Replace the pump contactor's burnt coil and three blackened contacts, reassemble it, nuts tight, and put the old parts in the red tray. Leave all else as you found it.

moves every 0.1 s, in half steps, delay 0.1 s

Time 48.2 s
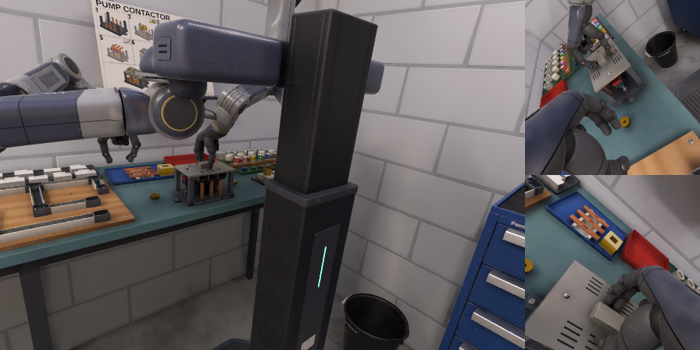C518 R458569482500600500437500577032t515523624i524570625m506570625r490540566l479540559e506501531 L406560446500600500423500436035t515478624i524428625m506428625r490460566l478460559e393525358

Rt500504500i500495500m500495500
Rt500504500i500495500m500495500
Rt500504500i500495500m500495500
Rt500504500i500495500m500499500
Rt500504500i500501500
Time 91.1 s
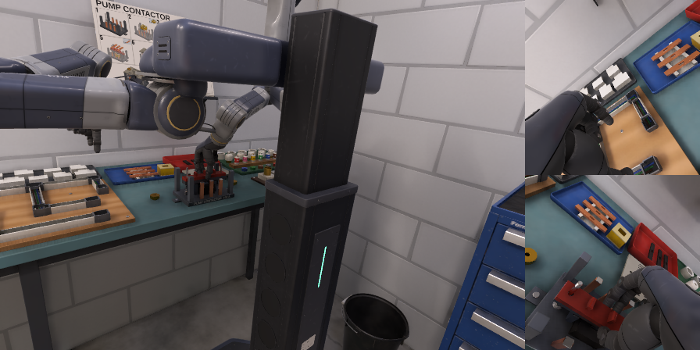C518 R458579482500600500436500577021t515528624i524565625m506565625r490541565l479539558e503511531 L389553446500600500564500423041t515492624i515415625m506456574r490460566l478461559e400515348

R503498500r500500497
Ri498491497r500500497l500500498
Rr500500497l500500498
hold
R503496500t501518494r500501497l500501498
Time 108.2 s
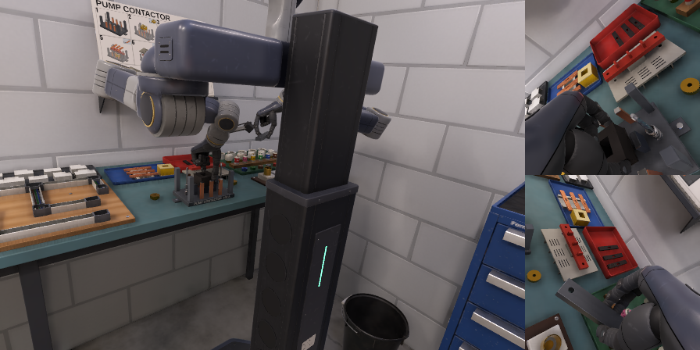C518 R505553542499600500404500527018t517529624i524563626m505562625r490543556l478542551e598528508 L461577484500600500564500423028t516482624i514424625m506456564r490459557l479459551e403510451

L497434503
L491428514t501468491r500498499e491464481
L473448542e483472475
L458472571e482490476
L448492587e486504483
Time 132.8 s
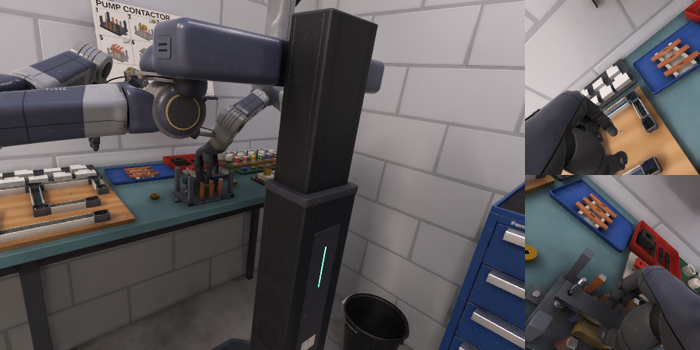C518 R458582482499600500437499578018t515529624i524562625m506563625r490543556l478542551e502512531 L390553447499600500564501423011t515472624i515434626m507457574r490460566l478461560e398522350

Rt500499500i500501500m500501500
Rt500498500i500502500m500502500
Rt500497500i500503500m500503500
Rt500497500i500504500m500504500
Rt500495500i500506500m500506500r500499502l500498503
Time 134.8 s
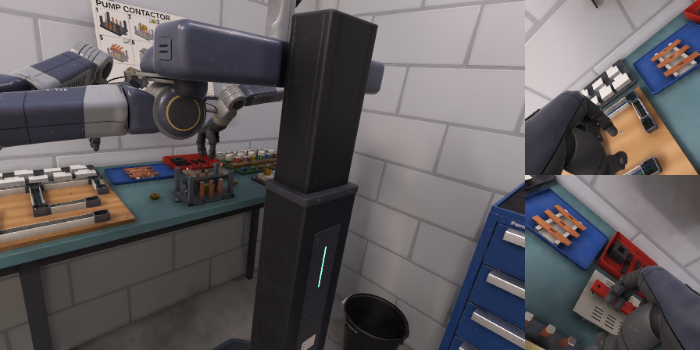C518 R455569511500600500436500577037t515521625i523573626m507573625r490540566l479539560e535507539 L390553447499600500564501423011t515472624i515434626m507457574r490460566l478461560e398523350

R494524587e549518505
R495530565e532516504
R499532538
R500520516
hold
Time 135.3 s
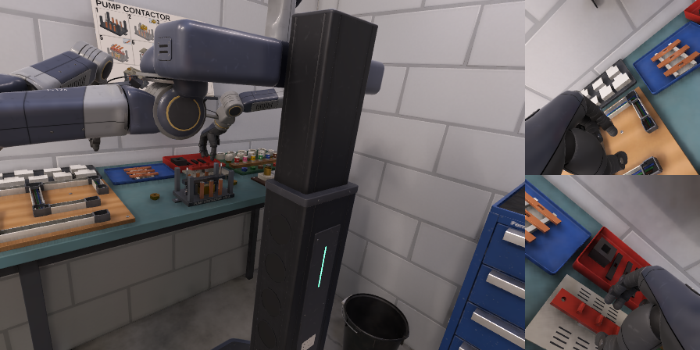C518 R453577528500600500436500577037t515521625i523573626m507573625r490540566l479539560e542511539 L390553447499600500564501423011t515472624i515434626m507457574r490460566l478461560e398523350

hold
hold
R500516497500502500500
R500532497499504498500
R500536497500504500500
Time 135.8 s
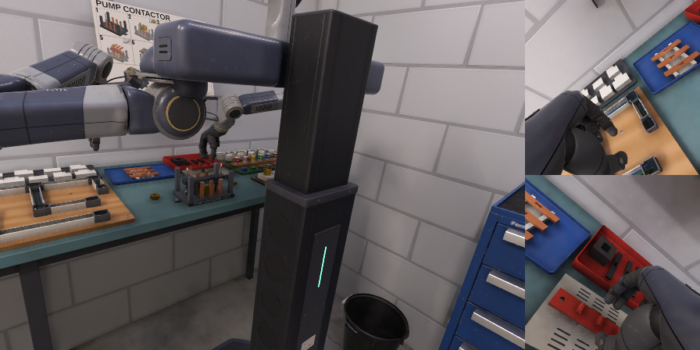C518 R453580528500600500437500577037t515521625i523573626m507573625r490540566l479539560e541513540 L390553447499600500564501423011t515472624i515434626m507457574r490460566l478461560e398523350

R503530497
R503518497
hold
hold
Rt500505500i500494500m500495500
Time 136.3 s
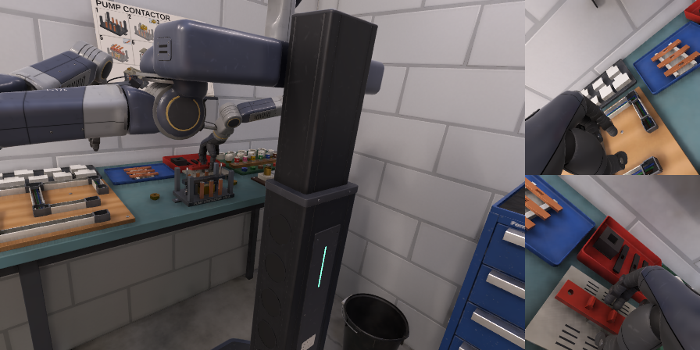C518 R453585528500600500438500578037t515521625i523573626m507573625r490540566l479539560e540516540 L390553447499600500564501423011t515472624i515434626m507457574r490460566l478461560e398523350

Rt500506500
Rt500506500i500493500m500495500
Rt500505500i500493500m500495500
Rt500505500i500493500m500495500
Rt500500499i500499500m500495500
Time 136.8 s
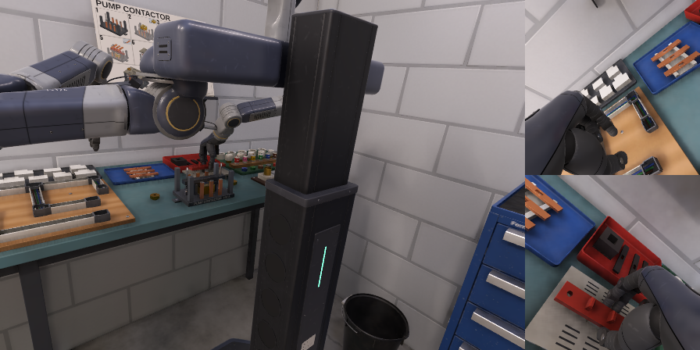C518 R453585528500600500438500578023t515527625i524565626m507566626r490540566l479539560e540516540 L390553447499600500564501423011t515472624i515434626m507457574r490460566l478461560e398523350

Rt501505498i500496498m500498499
Rt501513497i499492498m499496498r500501498l500500498
Rt502521494i499489497m499493497r500500497l500500497
Rt502523493i498488496m499491496r500500497l501500497
Rr500500497l501500497
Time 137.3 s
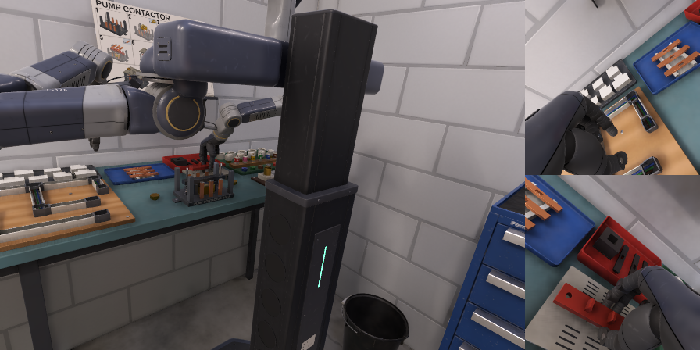C518 R453585528500600500438500578021t514528624i524563626m506565625r490540564l479539558e540516540 L390553447499600500564501423011t515472624i515434626m507457574r490460566l478461560e398523350

Rr500500497
Rr500500497l500500497
R502498499r500500497
hold
R502496499r500501497l500501498
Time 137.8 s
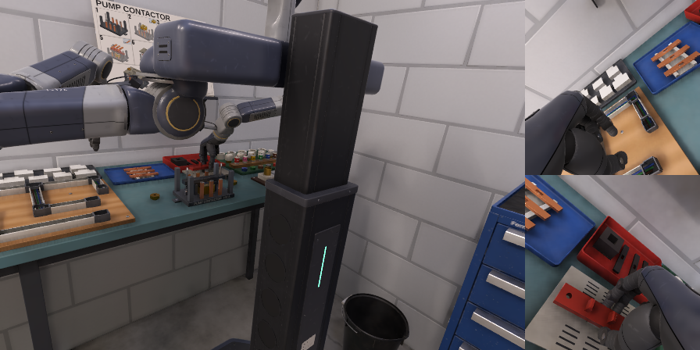C518 R453585528500600500438500578020t514528624i524563626m506564625r491540559l479539554e540516540 L390553447499600500564501423011t515472624i515434626m507457574r490460566l478461560e398523350

R502488499
R503478497e499482498
R505456490r499501499l500501499e500468497
R504436478e496460495
R508440451
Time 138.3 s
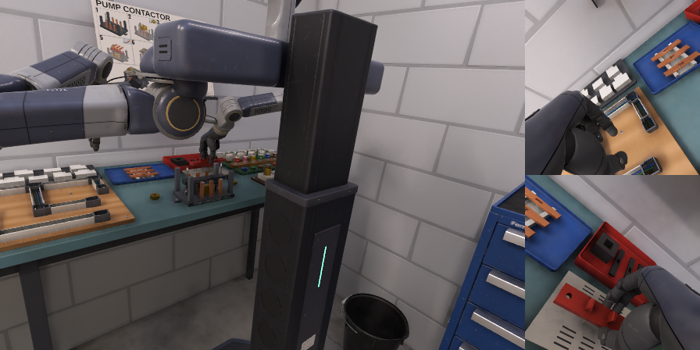C518 R453576526500600500438500578020t514528624i524563626m506564625r490541557l479541552e540510539 L390553447499600500564501423011t515472624i515434626m507457574r490460566l478461560e398523350

R510456426t503521494r500501499l500501499
R511472411499498498500
R511478409e441482493
R512480407e433480490
R512480407e424488486
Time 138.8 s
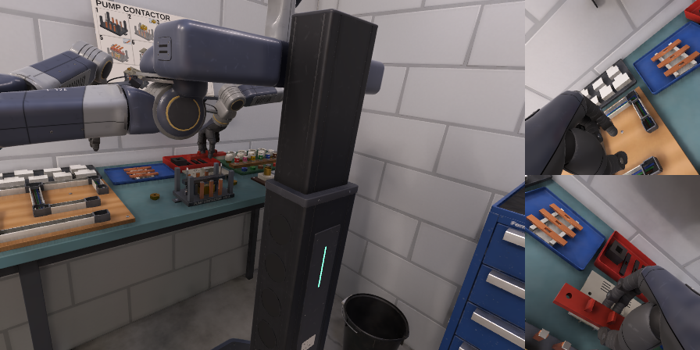C518 R455568505500600500437500578020t514528624i524563626m506564625r490542556l478542551e531506539 L390553447499600500564501423011t515472624i515434626m507457574r490460566l478461560e398523350

R514482409500498500500e421488479
R513486414e420490474
R510498433e431498475
R508508454e450506482
R506510476e474502488
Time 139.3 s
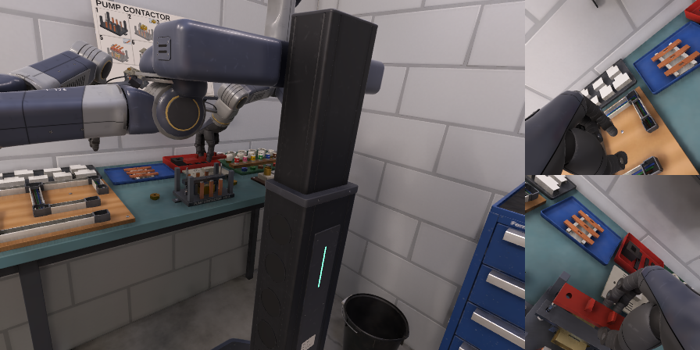C518 R458565483500600500436500577020t514528624i524563626m506564625r490542556l478542551e510503533 L389553446499600500564501423011t515472624i515434626m507457574r490460566l478461560e398523350

Re494502500
L503498500
hold
hold
R500500500501502502500t504522493i498488496r500501500
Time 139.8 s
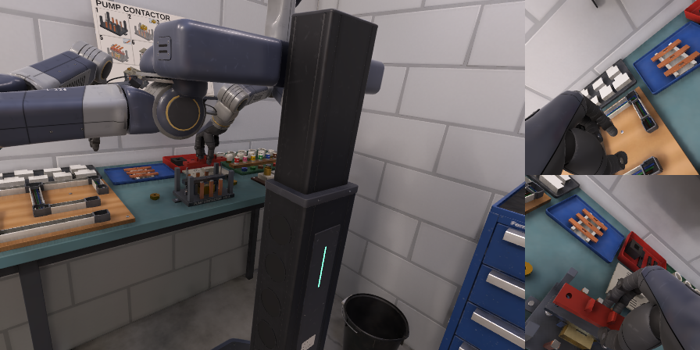C518 R458566482500600500436500577020t514528624i524563626m506564625r490542556l478542551e506504531 L389553447499600500564501423011t515472624i515434626m507457574r490460566l478461560e398523350

R500502500504504505500
R502504499505506506500
R502504499504506505500
R503502500503504503500
hold
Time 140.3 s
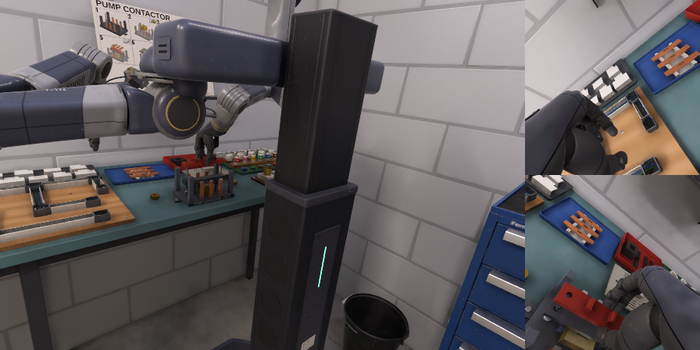C518 R457567482496600503440495580020t515528624i524563626m506564625r490543556l478542551e503504530 L389553446499600500564501423011t515472624i515434626m507457574r490460566l478461560e398523350

hold
hold
R502500499
hold
R503500500496498498500
R503504500493496495500
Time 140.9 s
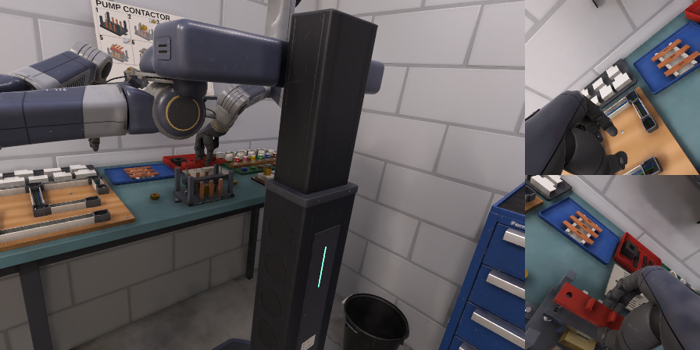C518 R457568482497600502439496579020t515528624i524563626m506564625r490543556l478542551e504504530 L389553446499600500564501423011t515472624i515434626m507457574r490460566l478461560e398523350

R503510500
R503514500
R503510500
hold
hold
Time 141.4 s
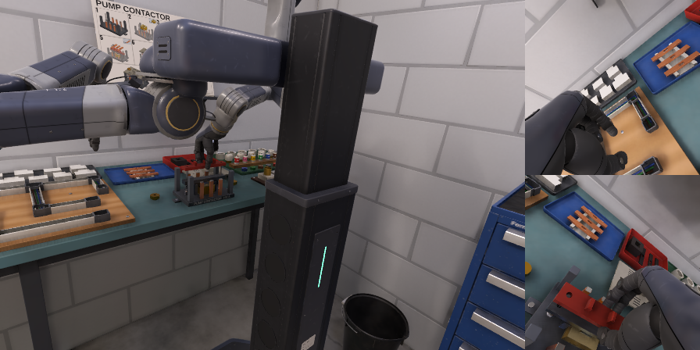C518 R457570482499600500438499579020t515528624i524563626m506564625r490543556l478542551e504506531 L389553446499600500564501423011t515472624i515434626m507457574r490460566l478461560e398523350

Rt502522493m500492497
hold
hold
R501502502
R501504502
R504504499
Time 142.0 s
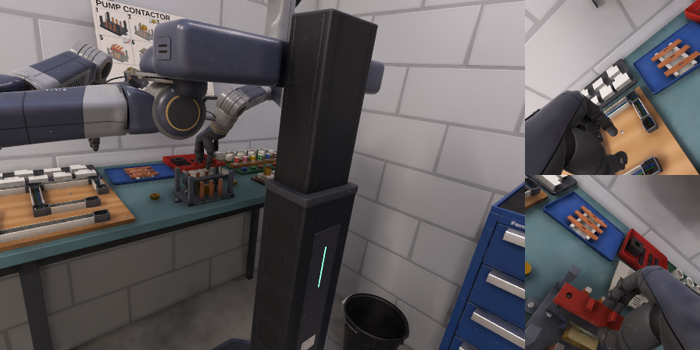C518 R457570482498600500438499579020t514528624i524563626m506564625r490543556l478542551e504506531 L389553446499600500564501423011t515472624i515434626m507457574r490460566l478461560e398523350

R506502495
R504502499
R501502504
R503502500
R503502495e495498497
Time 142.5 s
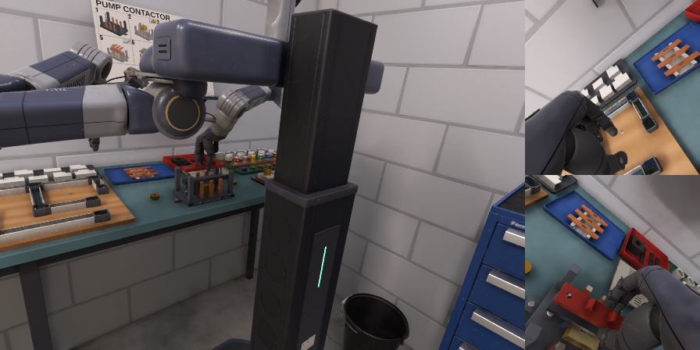C518 R457571482499600500439499579020t514528624i524563626m506564625r490543556l478542551e504507531 L389553447499600500564501423011t515472624i515434626m507457574r490460566l478461560e398523350

Re495492494
R503500500
hold
hold
R503500500
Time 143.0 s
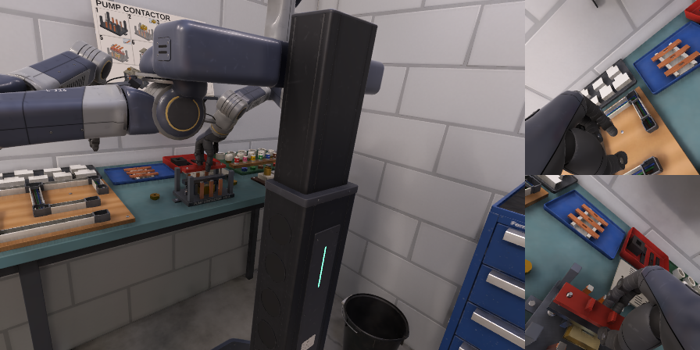C518 R458572482498600500439499579020t514528624i524563626m506564625r490543556l478542551e504506531 L389553446499600500564501423011t515472624i515434626m507457574r490460566l478461560e398523350

hold
R503502500
R503520500
R503538500
R503534500
R502518499
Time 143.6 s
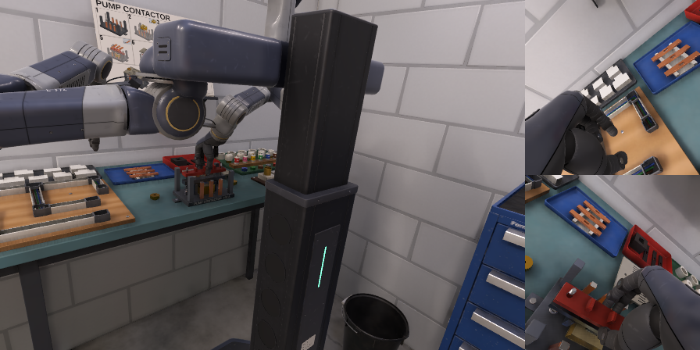C518 R458578482499600500439499579020t514528624i524563626m506564625r490543556l478542551e503510531 L389553446499600500564501423011t515472624i515434626m507457574r490460566l478461560e398523350

R503506497
hold
hold
hold
R503500500t501511497i499494498m500496498
Rt499500500i500499500m500499500
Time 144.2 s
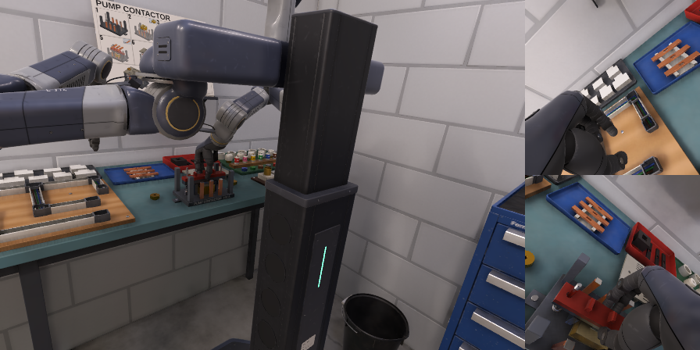C518 R458579482499600500439499579020t514528624i524563626m506564625r490543556l478542551e502511531 L389553447499600500564501423011t515472624i515434626m507457574r490460566l478461560e398523350

Rt500498500i500501500m500501500
Rt500497500i500503500m500503500
Rt500497500i500504500m500504500
Rt500494500i500508500m500507500r500499502l500499501
Rt501496500m500505500r500497503l501497503
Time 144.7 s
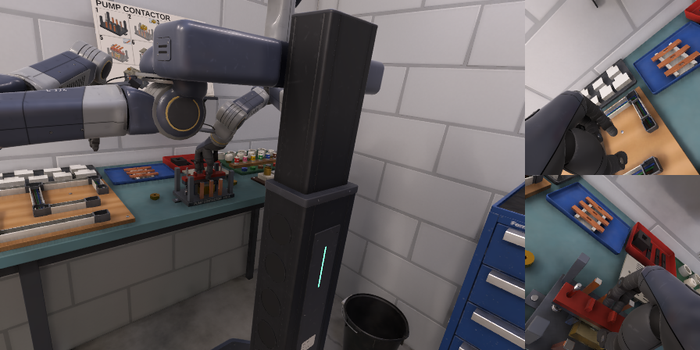C518 R458579482499600500439499579028t514524625i524568626m506568625r490543556l478542551e502511531 L389553447499600500564501423011t515472624i515434626m507457574r490460566l478461560e398523350

Rr500498506l501498505
Rm500501500r500499504
Rl500500502
R503490500r500500502l500501503 L506504516497500503500
R503476500 L511512546492500507500
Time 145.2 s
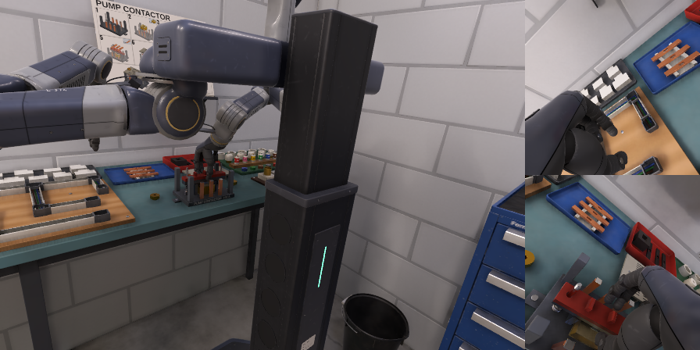C518 R458579482499600500438499579037t515521624i524573626m506573625r490541562l479539556e503510531 L389553447499600500564501423011t515472624i515434626m507457574r490460566l478461560e397522352

R505454506r500500502l500500503e518472506 L516522576491502511500
R512428514500498500500r500500502e538456510 L520528596489502515500
R526426530500490500500r500500502e578458525 L522530605489502518500
R547448554500482500500r500500502e632476539 L525530608487502519500
R561468574499478498500e679498538 L525532608486502517500
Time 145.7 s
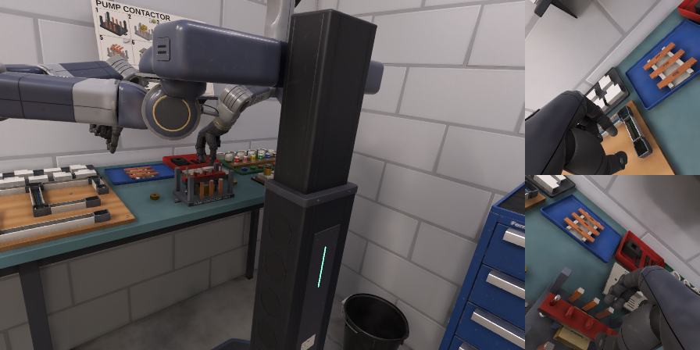C518 R460565485499600501436499577037t515521624i524573626m506573625r490540565l478539559e512503534 L393559467489599491563500422011t515472624i515434626m507457574r490460566l478461560e384514378

R568478581500476500500e704524519 L525532608488502516500
R568484581500476500500e711564497 L524532607489502518500
R567486580500474500500e704582463 L522532605489502518500
R565486581500474500500e683570434 L521542598489502515500
R565484581502476499500 L519558586491502514500
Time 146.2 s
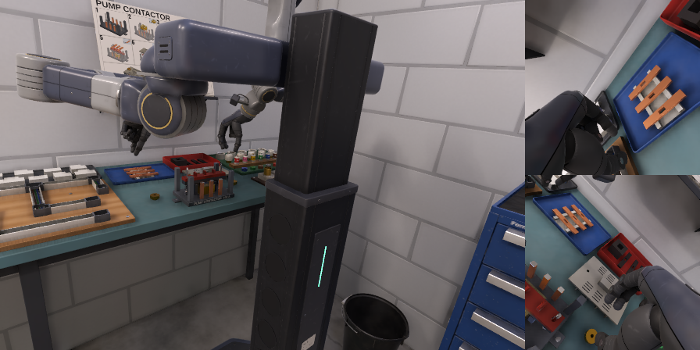C518 R477559506499600499420500560037t515521624i524573626m506573625r490540566l478539559e564513535 L398568496473594479562500421011t515472624i515434626m507457574r490460566l478461560e384512420

R565484581502476499500 L513568560494502511500
R565486581502474499500 L505568527497502505500
R564486580502474499500 L501550504
R565486578502474499500 L500524497
R559486571502476499500e522522470
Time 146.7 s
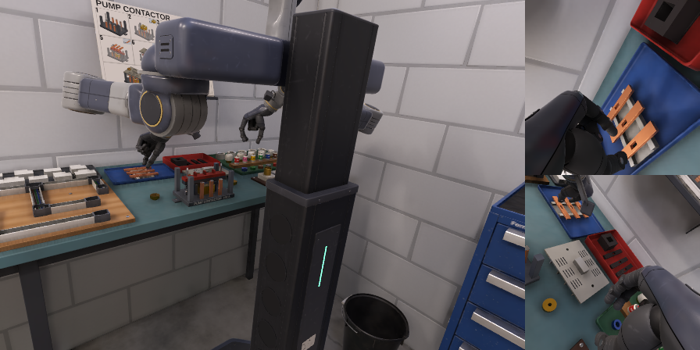C518 R497555531499600499408500538037t515521624i524573626m506573625r490540566l478539559e596529511 L401585510466590474561500421011t515472624i515434626m507457574r490460566l478461560e391521438

R546490556502482499500e509510486 L500498497
R529492536502488499500e505504496
R512496514
hold
hold
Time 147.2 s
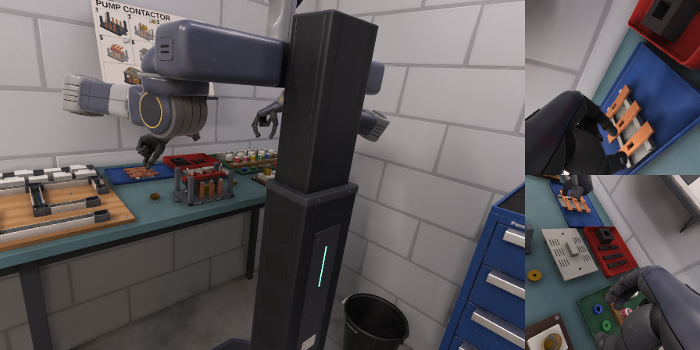C518 R506553542500600499404500527037t515521624i524573626m506573625r490540566l478539559e597530509 L401585510466590474561500420011t515472624i515434626m507457574r490460566l478461560e391521437

hold
hold
R499500496 L497500497
hold
R499498496
hold
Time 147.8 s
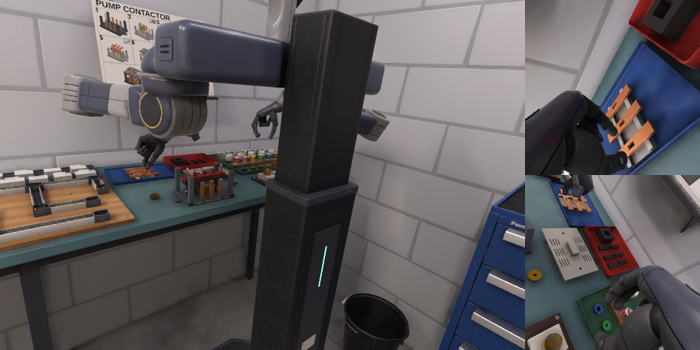C518 R506553542500600500404500527037t515521624i524573626m506573625r490540566l478539559e597530509 L400585510466590474561500420011t515472624i515434626m507457574r490460566l478461560e391521437

hold
L502516496
L505532496e503514503
L503534497502500499500e503514503
L500530497e503512503
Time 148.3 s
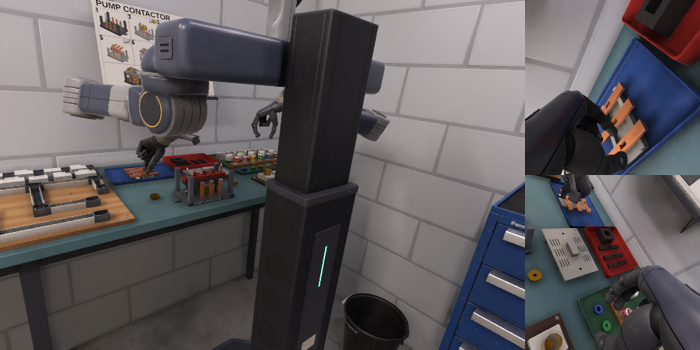C518 R506553542500600500404500527037t515521624i524573626m506573625r490540566l478539559e597530509 L401590510466591474561500420011t515472624i515434626m507457574r490460566l478461560e392523438

hold
L500504497
L500500497
Lt501495500i501506500
hold
Lt501495500i501507500
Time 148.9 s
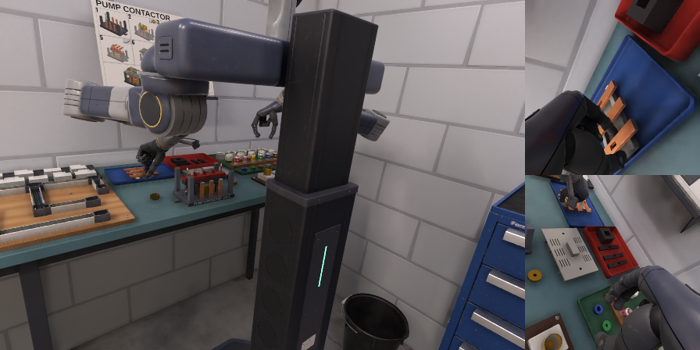C518 R506553542500600500404500527037t515521624i524573626m506573625r490540566l478539559e597530509 L401593510467591475561500420007t515469624i515437626m507457574r490460566l478461560e392524438

Lt500498500i500505500
Lt501495499i501507498m500500499r500500499
Lt501489496i502512495m500500497r500500497l501500498
Lt502484494i503516493
Li502514494m500500497r500500497l501499497
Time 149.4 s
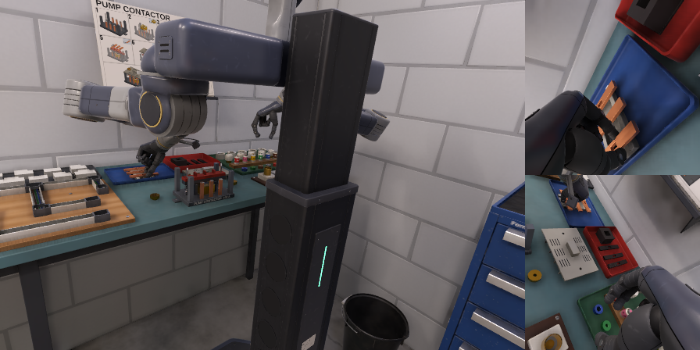C518 R506553542500600500404500527037t515521624i524573626m506573625r490540566l478539559e597530509 L401593510467591475561500420003t515467624i516441625m507457573r490460564l479461558e392524438

Lt501483495i502515495m500500497r500500497
Lt501484495m500500497r500500497l501500497
Lm500500497r500500497l500500498
hold
Lm500500497r500499497l500500498
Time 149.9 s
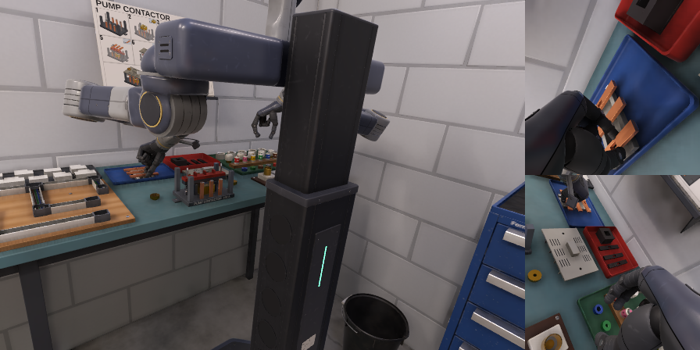C518 R506553542500600500404500527037t515521624i524573626m506573625r490540566l478539559e597530509 L401593510467591475561500420003t515466624i516440626m507457568r490460560l479460554e392524438

L500492497
L500482497m500500497l500499498
L499458496m500500497r499499498
L500430497
L510418494500506500500e496456493
